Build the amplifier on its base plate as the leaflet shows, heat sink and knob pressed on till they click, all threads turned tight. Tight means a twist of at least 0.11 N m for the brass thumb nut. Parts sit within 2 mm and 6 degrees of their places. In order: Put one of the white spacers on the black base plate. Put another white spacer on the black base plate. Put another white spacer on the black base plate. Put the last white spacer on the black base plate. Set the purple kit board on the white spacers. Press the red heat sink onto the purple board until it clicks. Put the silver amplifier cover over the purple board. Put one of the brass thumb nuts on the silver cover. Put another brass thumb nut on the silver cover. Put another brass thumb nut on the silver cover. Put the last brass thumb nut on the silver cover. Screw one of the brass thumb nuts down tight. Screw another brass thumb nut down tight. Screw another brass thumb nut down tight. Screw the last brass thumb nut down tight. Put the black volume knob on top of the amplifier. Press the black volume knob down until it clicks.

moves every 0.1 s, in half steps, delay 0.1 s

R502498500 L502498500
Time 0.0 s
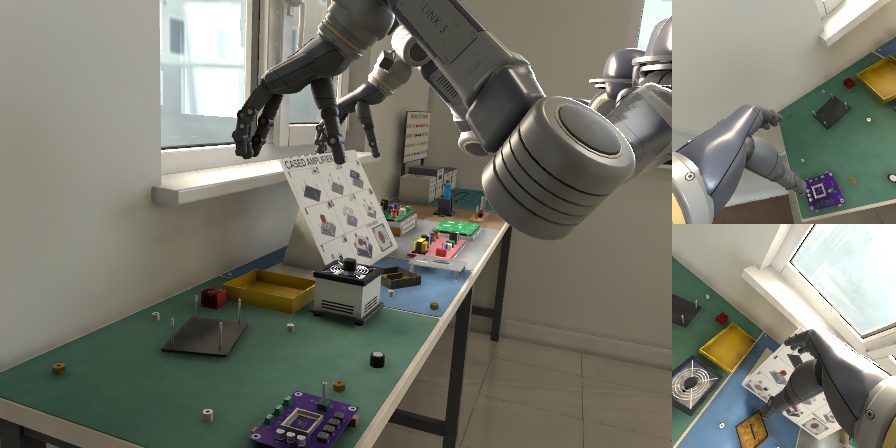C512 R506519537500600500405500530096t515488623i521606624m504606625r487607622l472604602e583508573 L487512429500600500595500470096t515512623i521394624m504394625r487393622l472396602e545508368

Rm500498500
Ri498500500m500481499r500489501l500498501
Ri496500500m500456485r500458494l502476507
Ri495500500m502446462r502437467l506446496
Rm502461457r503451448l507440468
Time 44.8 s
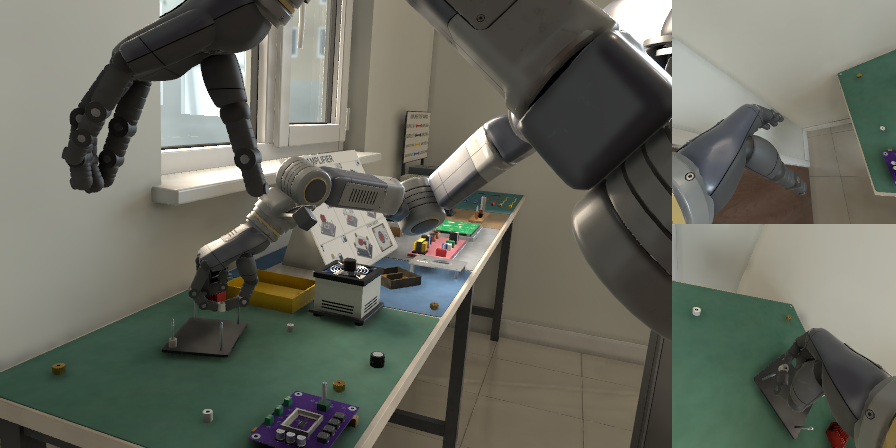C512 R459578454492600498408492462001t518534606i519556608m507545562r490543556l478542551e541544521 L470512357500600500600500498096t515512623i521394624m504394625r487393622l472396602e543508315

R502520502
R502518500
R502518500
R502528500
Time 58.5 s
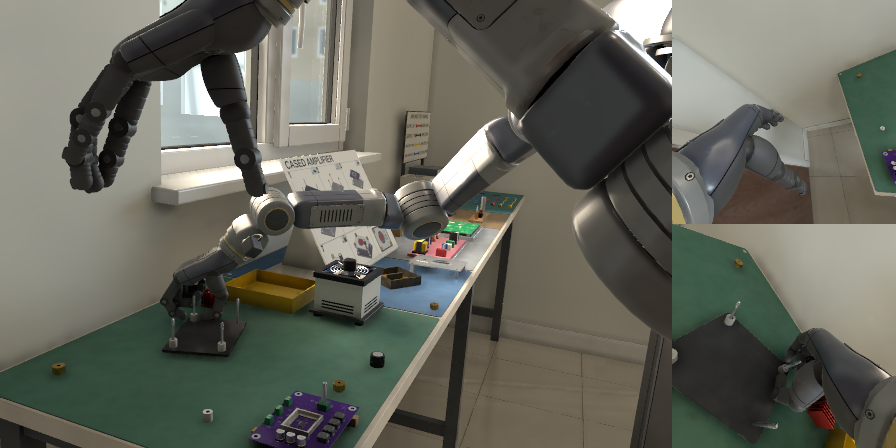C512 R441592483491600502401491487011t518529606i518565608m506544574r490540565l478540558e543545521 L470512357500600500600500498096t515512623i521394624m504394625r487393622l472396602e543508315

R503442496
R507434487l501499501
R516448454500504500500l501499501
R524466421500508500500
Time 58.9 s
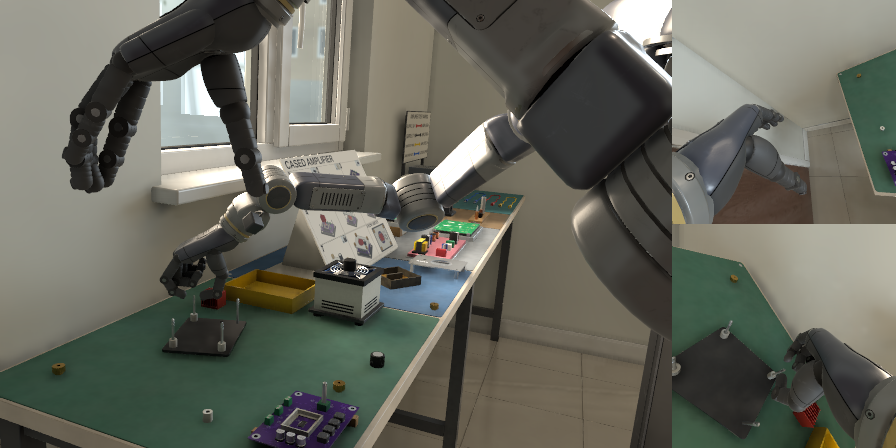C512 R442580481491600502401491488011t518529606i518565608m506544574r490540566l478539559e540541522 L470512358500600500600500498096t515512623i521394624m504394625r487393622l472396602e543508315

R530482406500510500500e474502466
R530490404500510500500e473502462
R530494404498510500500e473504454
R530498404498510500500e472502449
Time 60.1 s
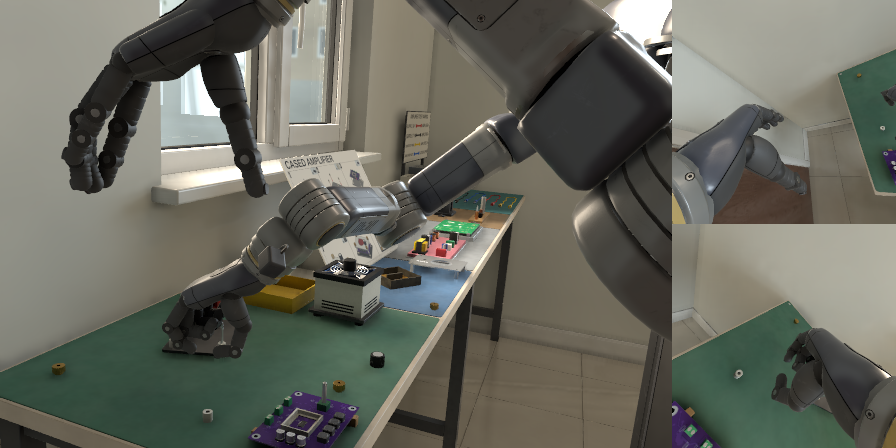C512 R462581417491600502401491510011t518529606i518565608m506544574r490540566l479539559e526542484 L470513357500600500600500498096t515512623i521394624m504394625r487393622l472396602e543508315

R514540460
R507532485
R502518498
hold
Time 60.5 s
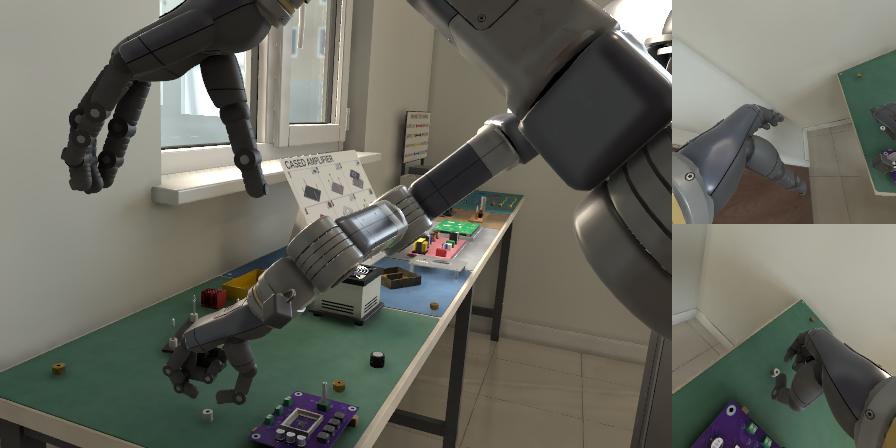C512 R464589409490599502401490513011t518529606i518565608m506544574r490540566l479539559e527543478 L470512357500600500600500498096t515512623i521394624m504394625r487393622l472396602e543508315

hold
hold
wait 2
R504496503
hold
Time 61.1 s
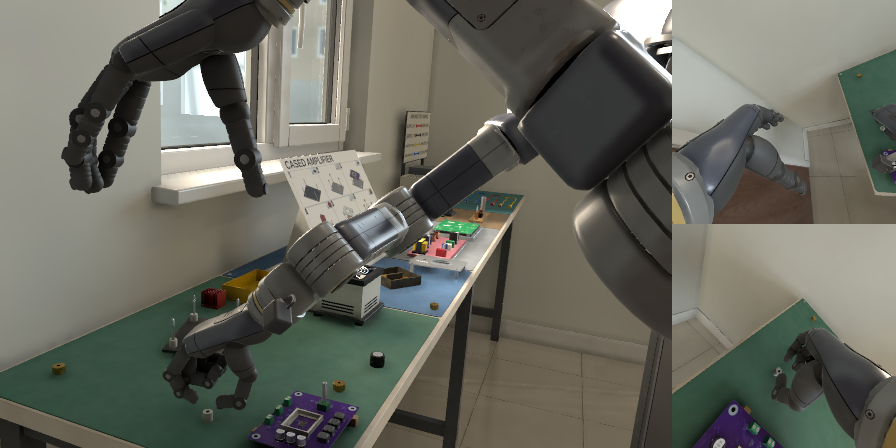C512 R464590409490600502401490512011t518529606i518565608m506544574r490540566l479539559e527543478 L470512357500600500600500498096t515512623i521394624m504394625r487393622l472396602e543508315

hold
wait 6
R500508502500502500500
R498520502
R500524502
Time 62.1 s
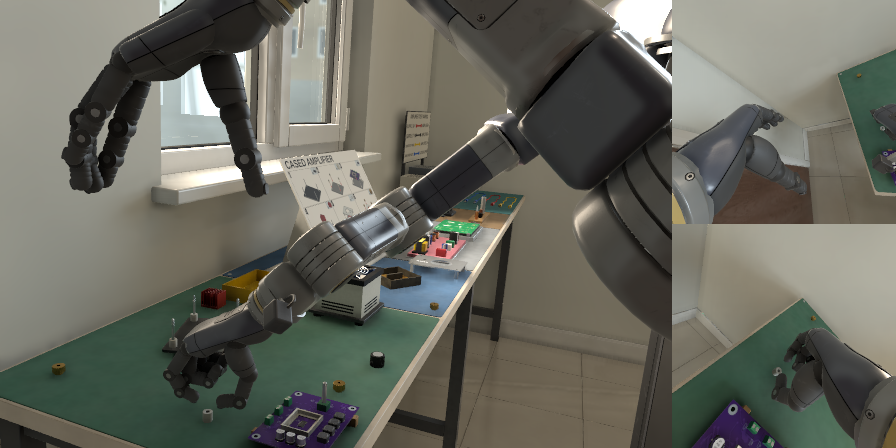C512 R464590409490600502401490513011t518529606i518565608m506544574r490540566l479539559e527543478 L470512357500600500600500498096t515512623i521394624m504394625r487393622l472396602e543508315

R502520502498500500500
R502512502
hold
hold
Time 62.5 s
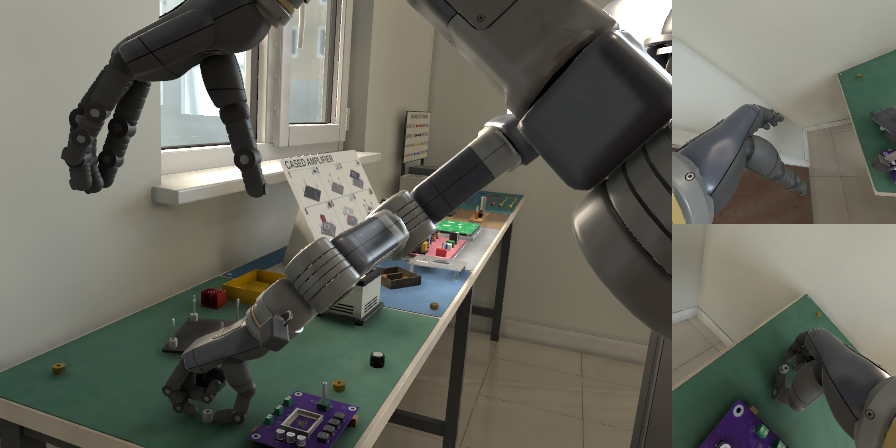C512 R464595409491600501401491513011t518529606i518565608m506544574r490540566l479539559e528544478 L470512357500600500600500498096t515512623i521394624m504394625r487393622l472396602e543508315

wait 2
Rt500505500i501495500
hold
Ri501495500
Ri500495500
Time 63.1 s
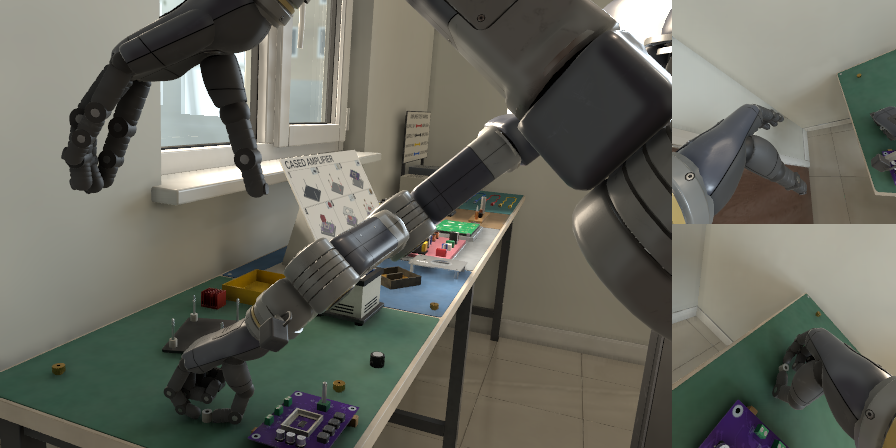C512 R464595409491600501401491513004t518533606i519560608m506544574r490540566l479539559e528544478 L470512357500600500600500498096t515512623i521394624m504394625r487393622l472396602e543508315

R502498500i500495500
Rt500502500i500495499
Rt500499499i500498498
Rt501502498i501497497m500500498r500500498l500500498
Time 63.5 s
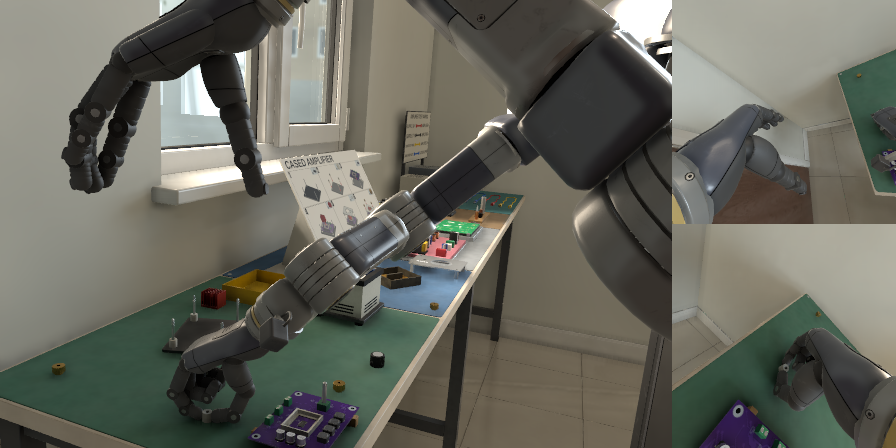C512 R464595409491600501401491513002t517534606i518557608m506544574r490540566l479539559e528544478 L470512357500600500600500498096t515512623i521394624m504394625r487393622l472396602e543508315

Rt501505497i501496497m500500497r500500497
Rm500500497l501500497
Rt500505498i501495498m500500497r500500497
Rt500505498i501494498m500500497r500500497l501501498
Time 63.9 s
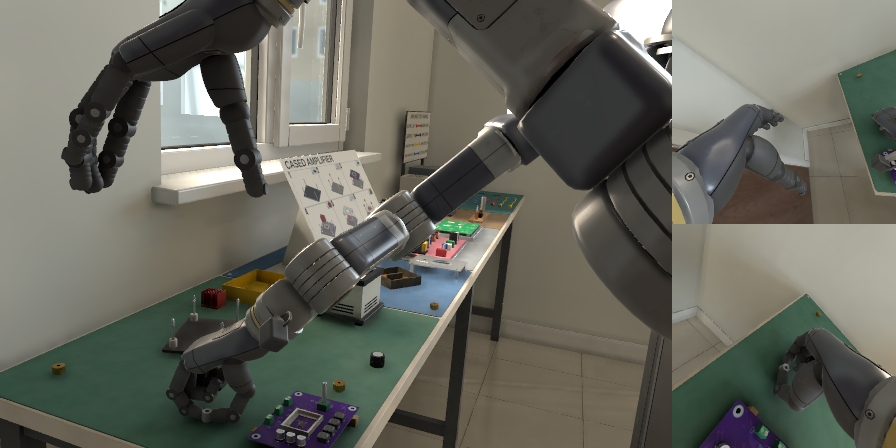C512 R464595409491600501401491513001t518535605i519557607m506544571r490540563l479539557e528544478 L470512357500600500600500498096t515512623i521394624m504394625r487393622l472396602e543508315

Rm500500497r500500497l500500498
Rm500500497r500500497l500500498
hold
R502488502m500500497r500501497l500501498
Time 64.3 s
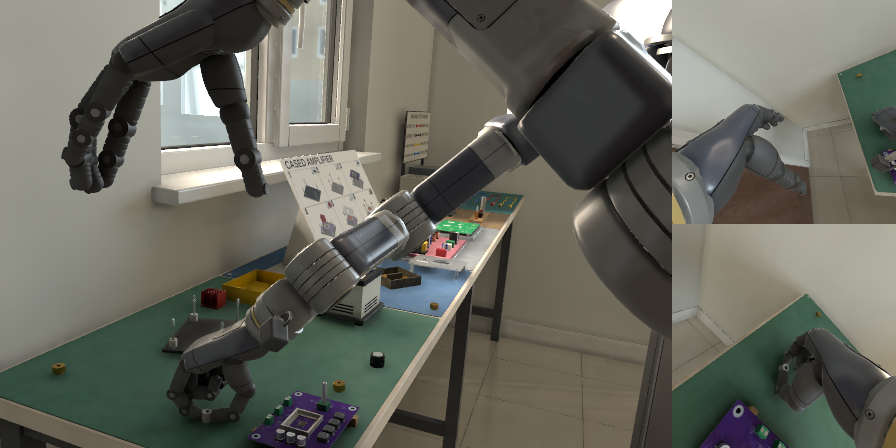C512 R464595409491600501401491513000t518535606i519556608m506544567r491540559l479539554e528544478 L470512357500600500600500498096t515512623i521394624m504394625r487393622l472396602e543508315

R502470502
R501450515500496500500m500500497l500501498
R501434535500490500500m500501498r499501499e489488543
R500434559500484500500e494492566
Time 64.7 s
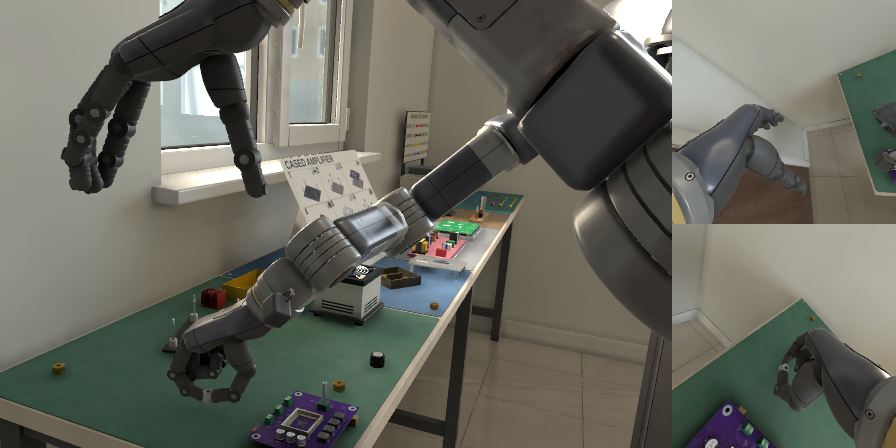C512 R464587411491600501401491511001t518535606i519556608m506544564r491541557l479541552e527544480 L470513357500600500600500498096t515512623i521394624m504394625r487393622l472396602e543508315

R498448577500476500500e511504584
R500462590500472500500t501506497r500501499l500501499e526510593
R499472596500470500500e534508593
R498480598500468498500e543506590
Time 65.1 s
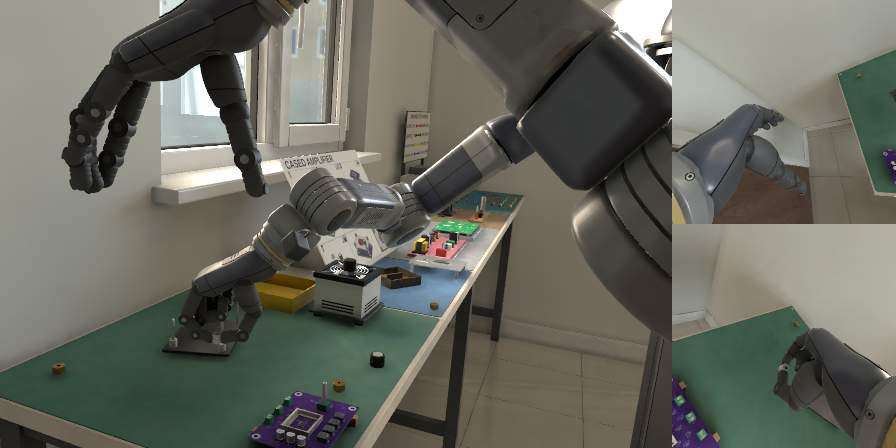C512 R463576431490600499401490489001t518535606i519556608m506545563r490542556l478542551e531544503 L470512357500600500600500498096t515512623i521394624m504394625r487393622l472396602e543508315

R498486600500468498500e548502585
R499492602500470500500e549498580
R499496602500470500500
R497496602500468500500
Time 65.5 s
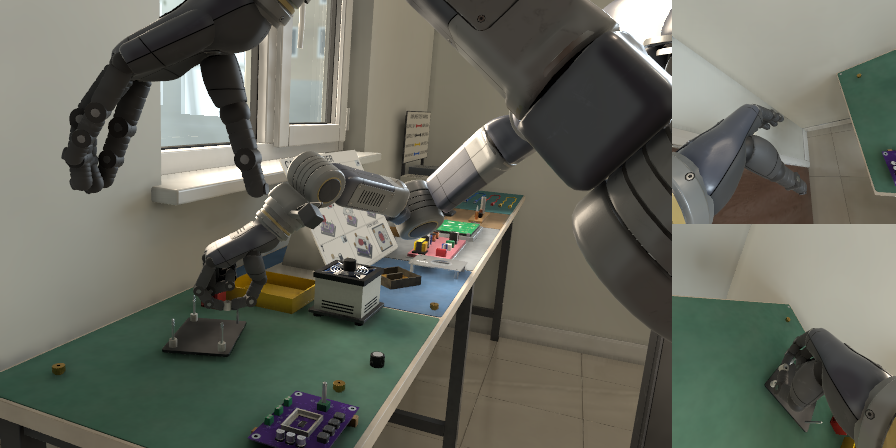C512 R462574454491600497406491466001t518535606i519556608m506545563r490542556l478542551e542544521 L470512357500600500600500498096t515512623i521394624m504394625r487393622l472396602e543508315

R497496602500468500500
R498498598500470500500
R498502589500472500500e526478540
R500508569500476500500
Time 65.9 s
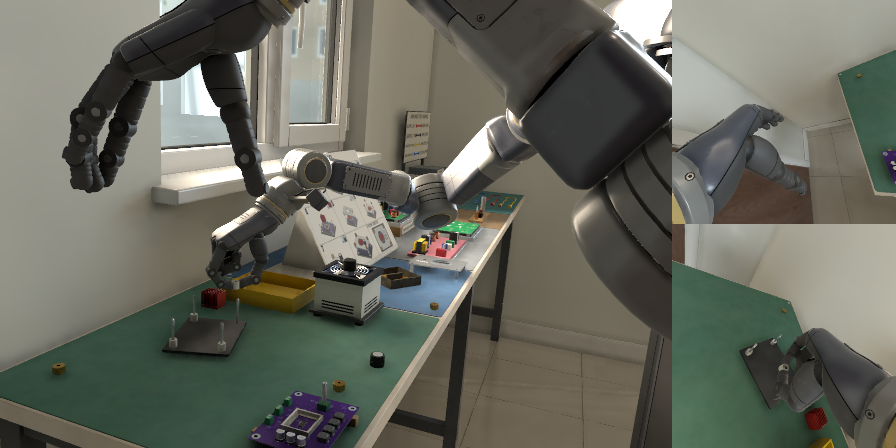C512 R461574475492600495417490446001t518535606i519556608m506545563r490542556l478542551e551541532 L470512358500600500600500498096t515512623i521394624m504394625r487393622l472396602e543508315

R501514545500484500500
R501512523
R501506506
hold
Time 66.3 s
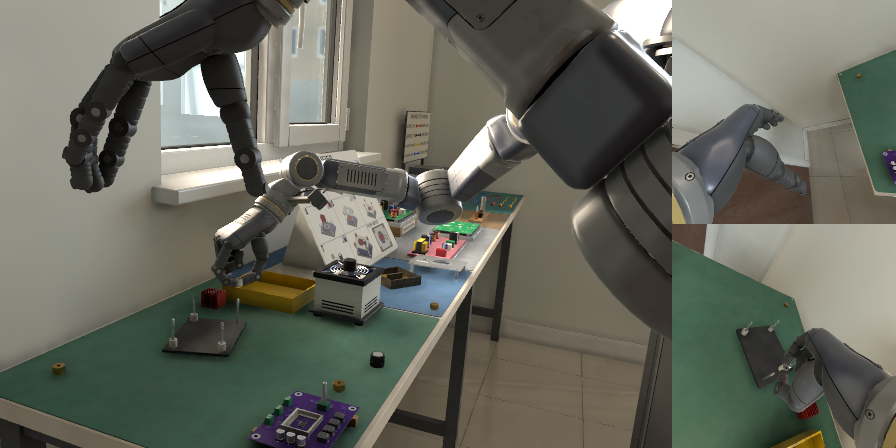C512 R460576482493600494421490440001t518535606i519556608m506545563r490542556l478542551e553541534 L470512358500600500600500498096t515512623i521394624m504394625r487393622l472396602e543508315

hold
hold
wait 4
R502500498500498500500
hold
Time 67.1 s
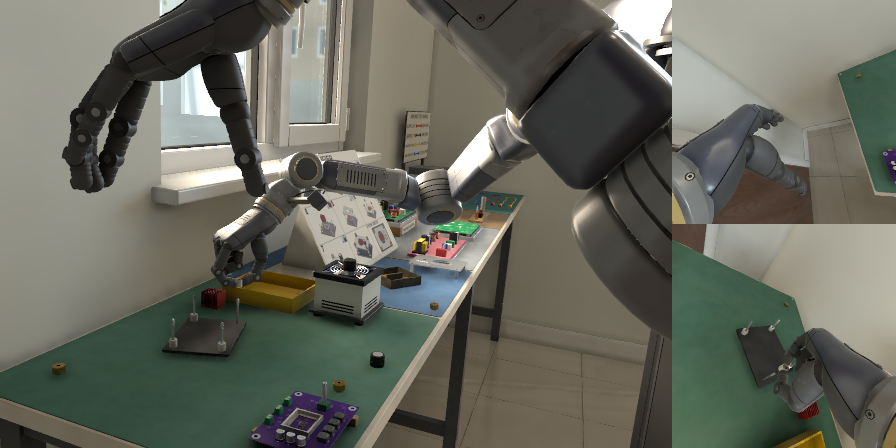C512 R460576481493600494421491440001t518535606i519556608m506545563r490542556l478542551e553541534 L470512358500600500600500498096t515512623i521394624m504394625r487393622l472396602e543508315

R502498500
hold
hold
R502510502504500499500
R502520502
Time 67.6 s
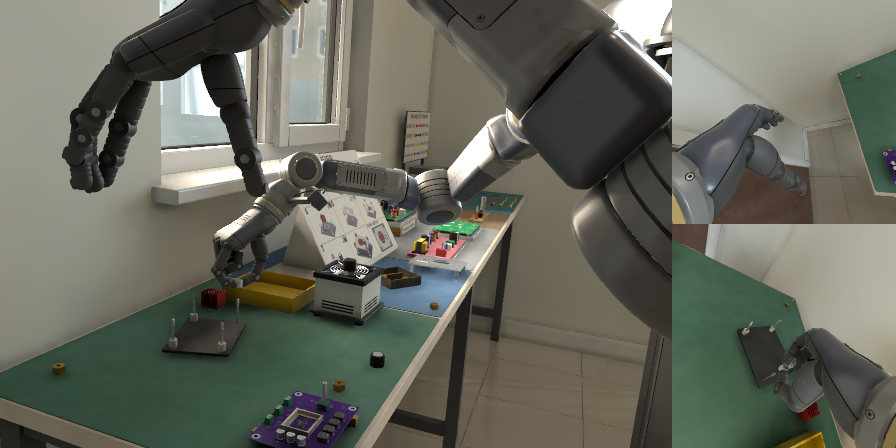C512 R460577481493600495421492439001t518535606i519556608m506545563r490542556l478542551e553541534 L470512358500600500600500498096t515512623i521394624m504394625r487393622l472396602e543508315

R502522500
R502520500502500500500
R502518502
R502520500
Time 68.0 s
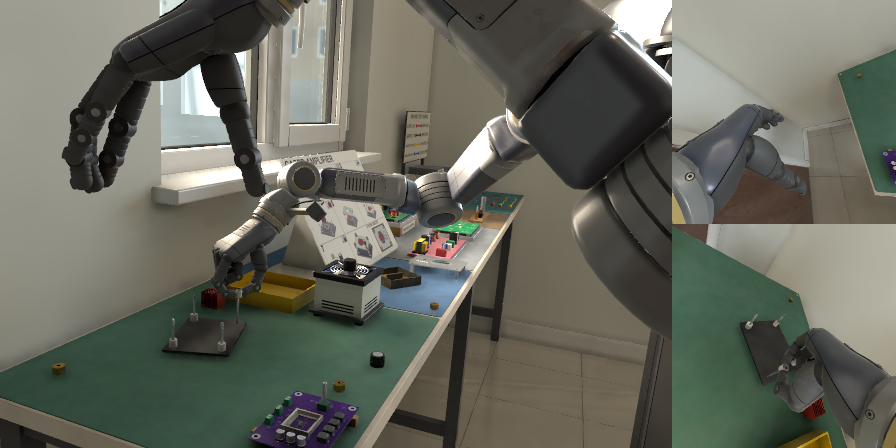C512 R460582482493600497421493439001t518535606i519556608m506545563r490542556l478542551e553542532 L470512358500600500600500498096t515512623i521394624m504394625r487393622l472396602e543508315

R502528500
R502538500
R502540500e504508493
R502536500
